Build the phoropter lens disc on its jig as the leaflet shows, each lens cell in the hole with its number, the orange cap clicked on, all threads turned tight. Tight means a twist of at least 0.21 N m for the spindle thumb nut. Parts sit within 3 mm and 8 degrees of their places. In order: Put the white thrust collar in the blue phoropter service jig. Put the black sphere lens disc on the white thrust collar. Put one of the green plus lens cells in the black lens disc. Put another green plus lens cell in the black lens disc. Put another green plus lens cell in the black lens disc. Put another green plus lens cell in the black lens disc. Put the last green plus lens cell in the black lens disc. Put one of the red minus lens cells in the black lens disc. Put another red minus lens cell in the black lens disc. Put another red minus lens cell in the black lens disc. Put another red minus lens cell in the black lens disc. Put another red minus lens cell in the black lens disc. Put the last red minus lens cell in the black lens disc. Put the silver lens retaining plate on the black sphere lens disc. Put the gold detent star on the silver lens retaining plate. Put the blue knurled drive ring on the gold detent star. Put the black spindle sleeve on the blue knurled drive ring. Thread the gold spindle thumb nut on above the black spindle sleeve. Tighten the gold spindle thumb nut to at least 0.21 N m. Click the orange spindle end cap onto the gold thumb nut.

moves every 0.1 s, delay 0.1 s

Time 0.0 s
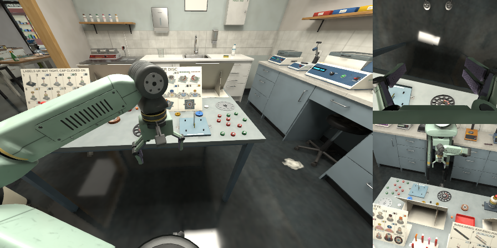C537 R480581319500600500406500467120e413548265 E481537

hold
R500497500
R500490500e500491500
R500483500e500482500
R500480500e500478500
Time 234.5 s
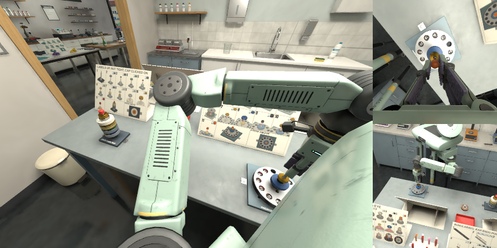C540 R580586299500600500576500565016e494538324 E466540

R500512500
R500510500
R500508500
hold
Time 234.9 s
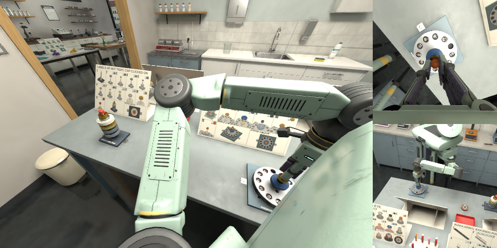C540 R580590300500600500576500565016e494539325 E466540

R500507501
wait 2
R500505501
R500502501
R500500501
R500498500
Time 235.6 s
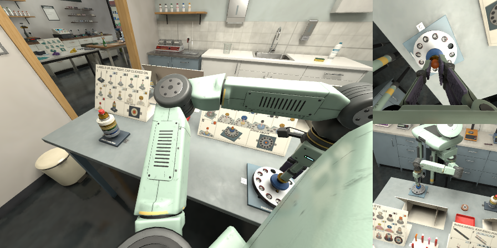C540 R580590300500600500576500565016e494539325 E466540

hold
hold
R500499501
R500500501
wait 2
R500500500500500500516
hold
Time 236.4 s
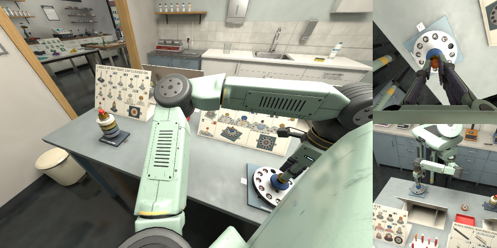C540 R580590300500600500576500565016e494539325 E466540

R500500500
hold
hold
hold
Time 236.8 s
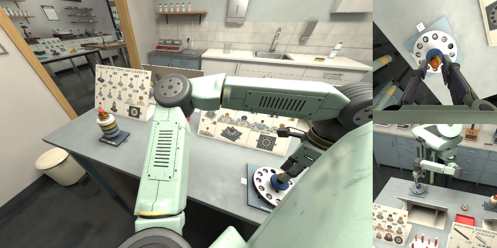C540 R580590300500600500576500565032e494539325 E466540

R500495500500500500530
R500487500e500498499
R497477498e498494497
R491468495e494488494
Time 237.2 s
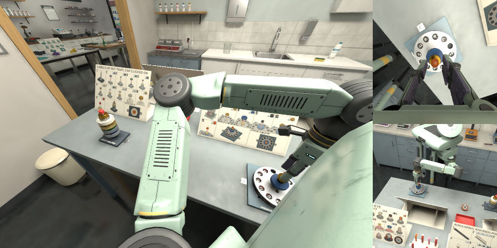C540 R580586300500600500576500565040e493537324 E466540

R482466489e486485493
R470473481e478488494
R468484480e476493495
R475492485e481497496
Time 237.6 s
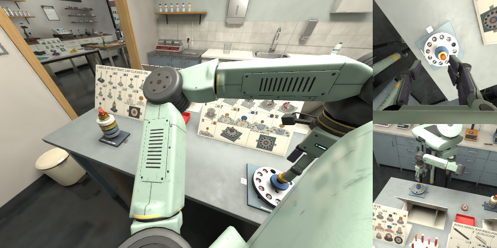C540 R570574294500600500576500565062e485533321 E466540

R486497491
R494499496
hold
hold
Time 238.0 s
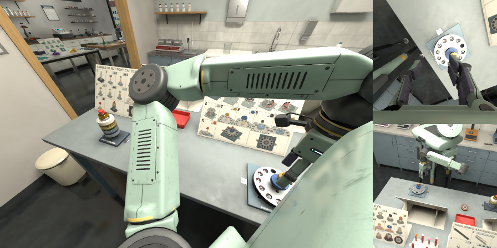C540 R565572290500600500576500565062e482532320 E466540

hold
hold
hold
hold
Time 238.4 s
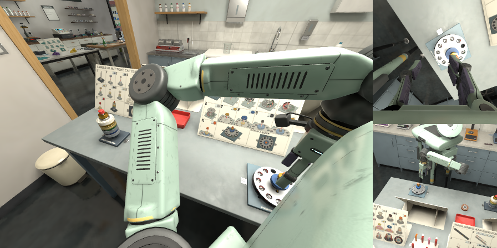C540 R565572290500600500576500565062e482532320 E466540

hold
hold
hold
hold
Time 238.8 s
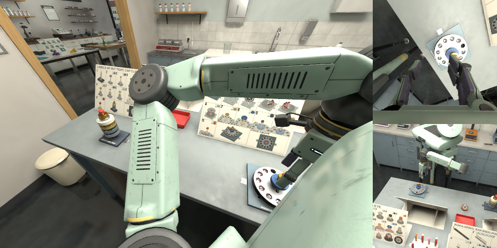C540 R565572290500600500576500565062e482532320 E466540

done
